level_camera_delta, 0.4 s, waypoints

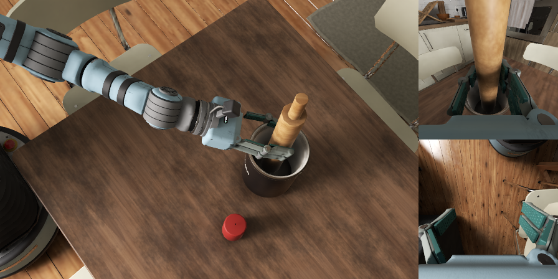R -586 1136 -82, 0 100 0, 79 0 62, 120. L 171 872 336, 96 25 -15, -15 0 -99, 42. Camera 1836, 4 93 36, 100 -4 0

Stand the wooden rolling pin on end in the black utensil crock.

R500500500500500500501 L502501500500500501490
